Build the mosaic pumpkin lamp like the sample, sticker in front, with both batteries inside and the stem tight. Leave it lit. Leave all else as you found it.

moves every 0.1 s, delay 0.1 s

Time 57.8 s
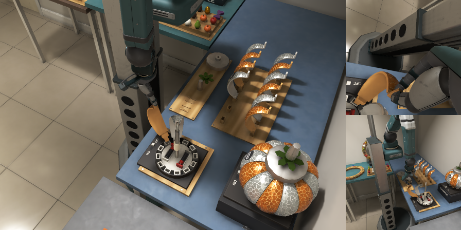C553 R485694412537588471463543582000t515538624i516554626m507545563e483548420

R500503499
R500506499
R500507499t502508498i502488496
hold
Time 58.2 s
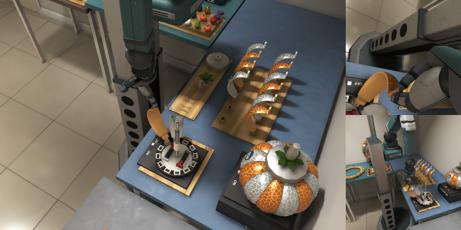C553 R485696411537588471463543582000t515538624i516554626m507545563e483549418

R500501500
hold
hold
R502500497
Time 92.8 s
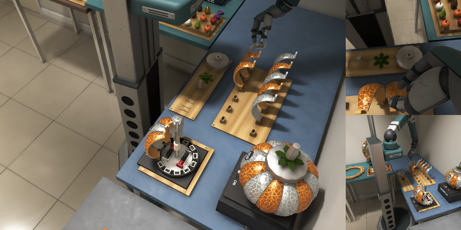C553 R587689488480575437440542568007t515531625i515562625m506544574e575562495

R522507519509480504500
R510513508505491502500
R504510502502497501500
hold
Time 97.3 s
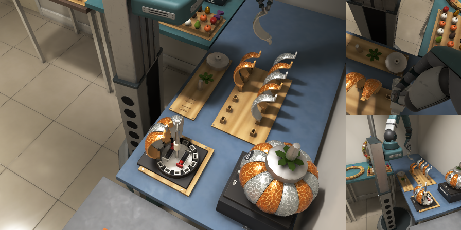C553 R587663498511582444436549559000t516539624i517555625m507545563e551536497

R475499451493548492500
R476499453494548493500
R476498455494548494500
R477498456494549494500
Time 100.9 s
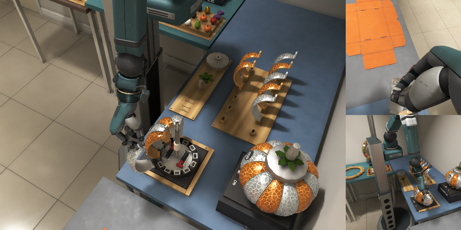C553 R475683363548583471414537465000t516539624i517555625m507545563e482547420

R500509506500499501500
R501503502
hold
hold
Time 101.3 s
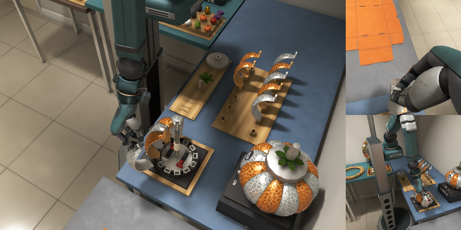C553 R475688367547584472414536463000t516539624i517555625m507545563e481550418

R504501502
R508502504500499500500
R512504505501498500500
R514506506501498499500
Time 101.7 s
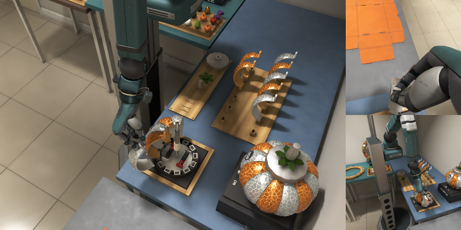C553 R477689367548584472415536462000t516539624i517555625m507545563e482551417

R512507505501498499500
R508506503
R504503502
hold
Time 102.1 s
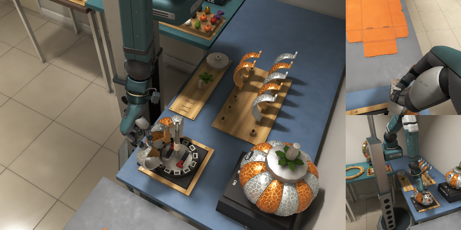C553 R481691369549583475416537461000t516539624i517555625m507545563e484552416

hold
hold
R499500499
R498501499
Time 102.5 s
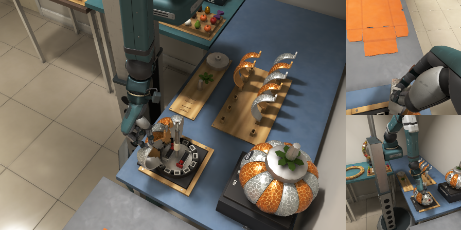C553 R482692370549583475416537460000t516539624i517555625m507545563e484552415

R498502500
R498504500
R499506500
R500506500
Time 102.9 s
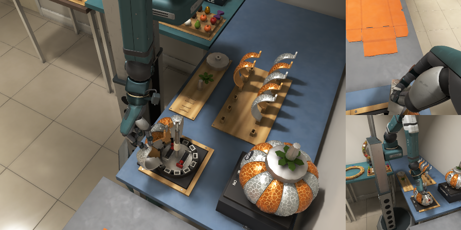C553 R481693369549584475416537461000t516539624i517555625m507545563e483553415

R500504500
hold
hold
R500501501
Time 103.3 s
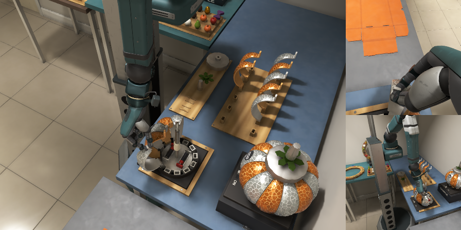C553 R481694369549583475416537460000t517539624i517555625m507545563e483555414

R501501502
R506501506
R512501510500500499500
R516501513500500498500
R517502513
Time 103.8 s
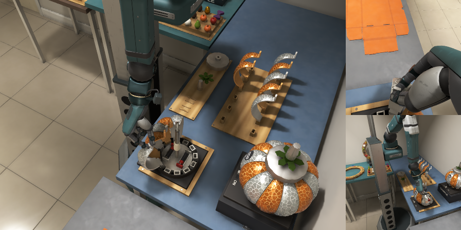C553 R483694371549583474416538460000t517538624i517554625m507545563e484554414

R515504512500500498500
R513505510t499510497i501493498
R511506508501500498500
R510507508i500496499
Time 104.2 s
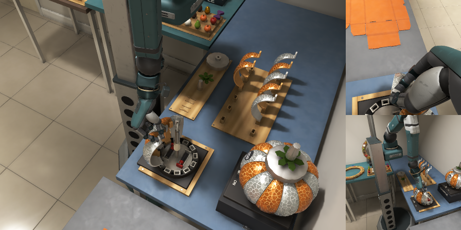C553 R489694376551582473417539460000t517535625i517550624m507545562e487553414

R509509507
R509511506500500499500
R508512505500501499500i500496499
R506508504500501499500
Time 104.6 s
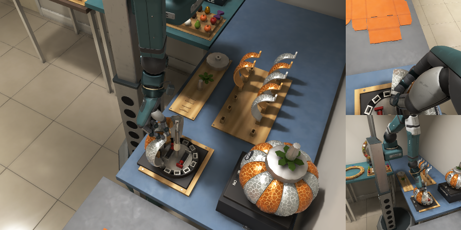C553 R493696379553581474418541460000t514534625i517550624m507545562e489556412

R504504503t503511497
hold
hold
hold
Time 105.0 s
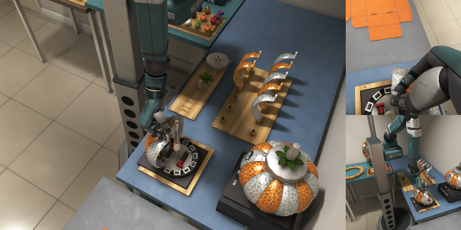C553 R494698380553580473418541461000t513534625i517550624m507545562e490558410

hold
hold
R503500500t504512497i501494497
R503500500
hold
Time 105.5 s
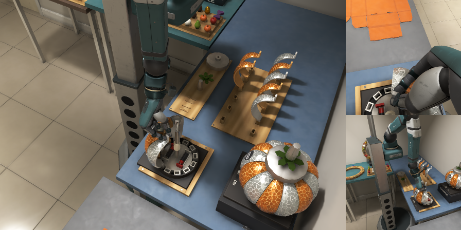C553 R494698380553580473418541461000t513534625i517550624m507545562e490558410

hold
R502499500t503508498i501495498
R502498500t501503499i500498499
R502496500t500499500i500501500
R501495500t500497500i500503500
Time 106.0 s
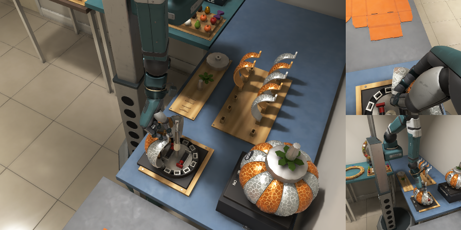C553 R495698380553580473418541461000t514534625i517551624m507545562e490557410

R501494501t500495500i499505500
R500492500t501496499i499508500m500499505
R493486498502500501500t501499499i498508501m500499504
R486480498504497503500i499506501m500499508
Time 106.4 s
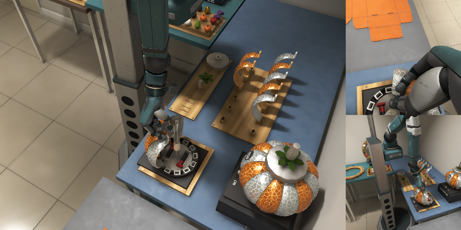C553 R495695380553580473418541461006t514530625i516556624m507545563e490555412

R487479504509486507500m500500504
R494483512513474510500t501501500m499501504
R511488521514463511500m499500502
R528492528514454510500m500500502
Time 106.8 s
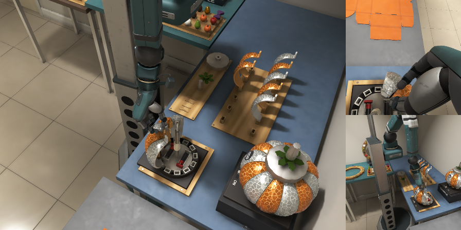C553 R490687383549587494423539449008t514530624i515562625m507544570e489545421

R537495530514450509500m500500502
R538495531513449508500m500500502
R537496531511450506500
R537496530511449505500m500500502
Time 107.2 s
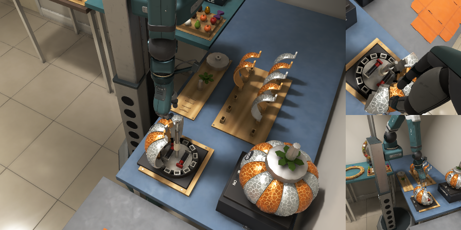C553 R502685398522589540469545417008t515531624i515562625m506544573e498540425

R537496530511449504500m500500501
R537497530510449503500
R535497531509448503500
R533497531509449502500
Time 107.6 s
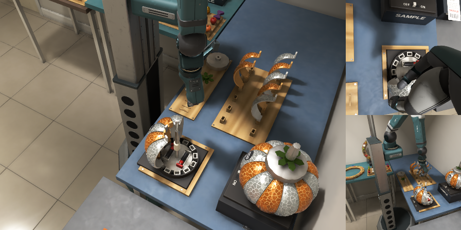C553 R516683411478581554531558425008t515531624i515562625m506544574e511538427

R531497532510449502500
R529497532510449502500
R527497531510449501500
R525498530510449501500
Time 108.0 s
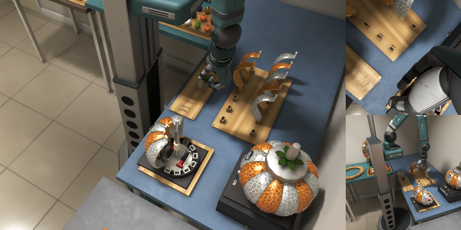C553 R529681424440574531570567476008t515531624i515562625m506544574e527538433

R524498529510449501500
R524499529511449500500
R524500529511449501500
R525501528512449501500
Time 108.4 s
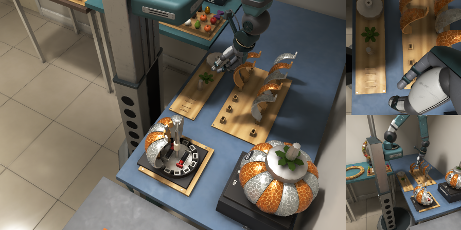C553 R540679437431571489562566542008t515531624i515562625m506544574e542539444

R526503527512450501500
R527505527513450501500
R529506526514450501500
R532507526515450501500
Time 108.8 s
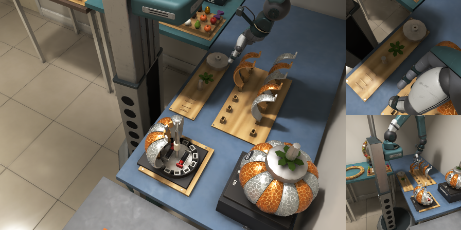C553 R554680449452576456510555583008t515531624i515562625m506544574e555542457

R535509526516451502500
R537511525517452503500
R537511524517456503500
R534511521516462503500
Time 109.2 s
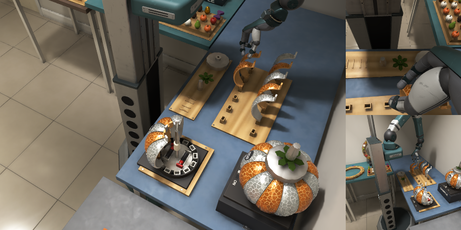C553 R570685461486587452445534576008t515531624i515562625m506544574e565548471

R523515514511475502500
R511517506506488500500
R503511501502496499500
hold
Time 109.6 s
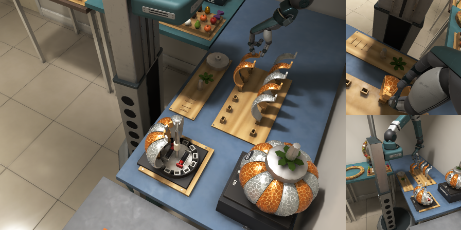C553 R582691468500594465417520553008t515531624i515562625m506544574e572556477

R500500499
R500500499500500500500
hold
R500501499
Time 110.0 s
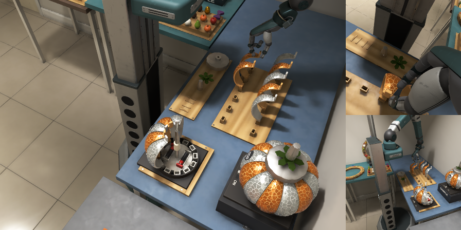C553 R582692468501594465417520552008t515531624i515562625m506544574e572557477

R498507497500501500500
R497514496
R498516495500501500500
R498514496500501500500
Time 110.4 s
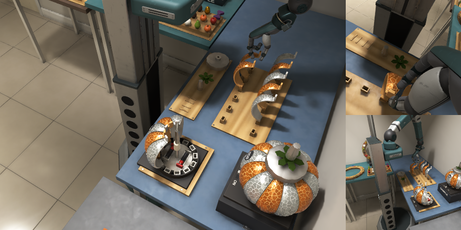C553 R581695467501594465418520553008t515531624i515562625m506544574e574559476

R498508498
hold
hold
R500500499t500504500i500496500
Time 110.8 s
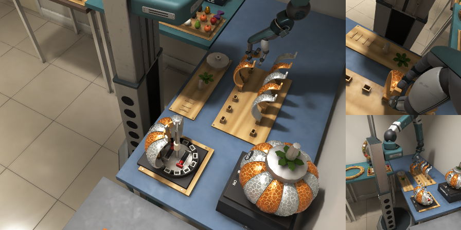C553 R580699466500594465418520554008t515531624i515562625m506544574e575562474

hold
R500500500t500504500i500496500
Rt500504500i501495500
Rt500504500
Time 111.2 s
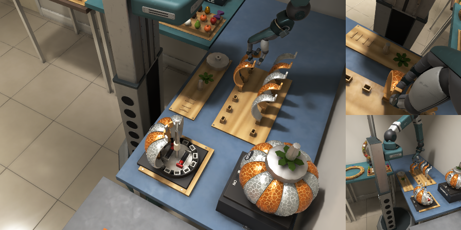C553 R580699466500594466418520554002t515534624i516559625m506544574e575562474

Rt500504500i501495500
Rt500501500i500497500
Rt500503499i500496499
Rt501508497i501493497m500500497
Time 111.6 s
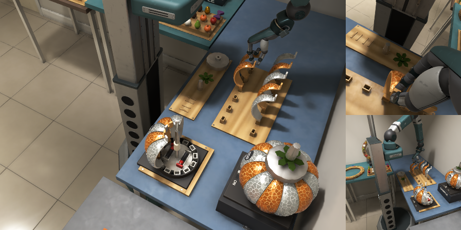C553 R580699466500594465418520554000t515537625i516556626m506544574e575562474

Rt501511496i502491496
Rm500500497
Rt501510497i502490496m500500497
Rm500500497
Rm500500497
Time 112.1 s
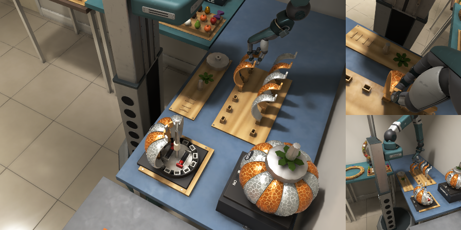C553 R580699466500594465418520554000t515538624i517555625m506544570e576562474

Rm500500497
hold
Rm500500497
R499500500
Rm500500497
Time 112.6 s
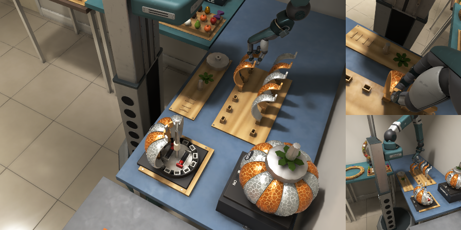C553 R580699466500594465418520554000t515538624i517555625m506544566e576562474

R499500500
hold
R499500500500500500500
hold
R500496499
R501490499
